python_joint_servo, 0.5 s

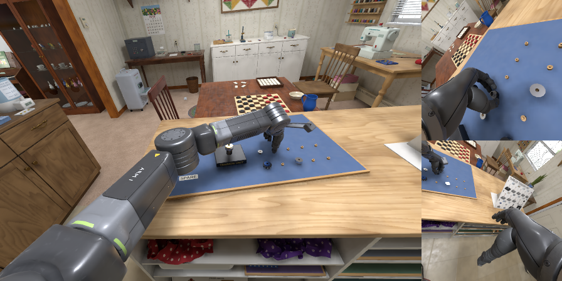R joints 9 130 28 120 111 -62 47, 429 -264 300, 0 0 -100, 100 0 0, 96, tips 15 -12 123, 21 106 124, 4 106 125, -13 107 122, -28 104 102. L joints 92 18 -82 56 54 -66 51, 737 134 34, 0 0 -100, -99 -12 0, 21, tips 15 -29 124, 24 -66 125, 6 -65 125, -10 -40 66, -22 -39 60. Torso joints 190. Base. Head 31 29. Camera 161 53 491, 66 46 -60, 52 -85 -8
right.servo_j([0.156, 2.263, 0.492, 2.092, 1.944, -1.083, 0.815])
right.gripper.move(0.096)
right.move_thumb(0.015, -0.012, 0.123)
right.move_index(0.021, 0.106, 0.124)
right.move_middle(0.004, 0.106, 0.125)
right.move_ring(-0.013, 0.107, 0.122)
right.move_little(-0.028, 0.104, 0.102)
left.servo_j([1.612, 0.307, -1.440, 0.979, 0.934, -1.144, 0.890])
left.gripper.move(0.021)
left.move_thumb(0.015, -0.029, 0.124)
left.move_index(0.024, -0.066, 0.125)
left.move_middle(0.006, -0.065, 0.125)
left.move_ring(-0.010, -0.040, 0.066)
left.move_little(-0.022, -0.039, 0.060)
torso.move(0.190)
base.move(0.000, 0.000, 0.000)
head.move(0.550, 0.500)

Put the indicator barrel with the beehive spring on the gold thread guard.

left.servo_j([1.608, 0.309, -1.441, 0.983, 0.930, -1.142, 0.895])
left.gripper.move(0.000)
left.move_thumb(0.015, -0.038, 0.123)
left.move_index(0.024, -0.060, 0.124)
left.move_middle(0.006, -0.060, 0.124)
left.move_ring(-0.010, -0.040, 0.062)
left.move_little(-0.020, -0.039, 0.056)
